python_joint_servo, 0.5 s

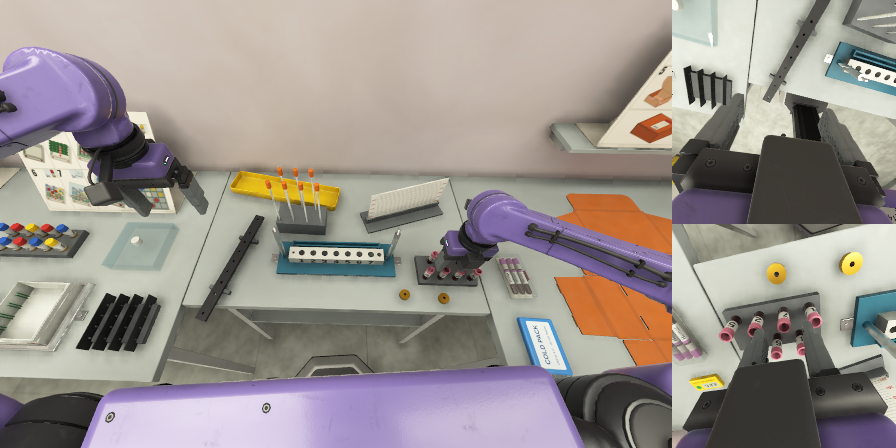R joints 88 85 80 134 -69 -98 -96, 361 -298 89, 0 0 -100, 8 100 0, 44. L joints 152 64 45 118 -27 -111 81, 414 284 291, 0 0 -100, 0 -100 0, 94. Torso joints 804. Base. Head -3 56. Camera 121 -3 648, 56 -3 -83, -5 -100 0
right.servo_j([1.534, 1.477, 1.394, 2.339, -1.206, -1.705, -1.667])
right.gripper.move(0.044)
left.servo_j([2.655, 1.119, 0.787, 2.062, -0.471, -1.944, 1.405])
left.gripper.move(0.094)
torso.move(0.804)
base.move(0.000, 0.000, 0.000)
head.move(-0.048, 0.979)

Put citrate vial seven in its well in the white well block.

right.servo_j([1.499, 1.460, 1.360, 2.319, -1.284, -1.639, -1.689])
right.gripper.move(0.031)
left.servo_j([2.654, 1.117, 0.788, 2.061, -0.472, -1.943, 1.404])
head.move(-0.047, 0.978)
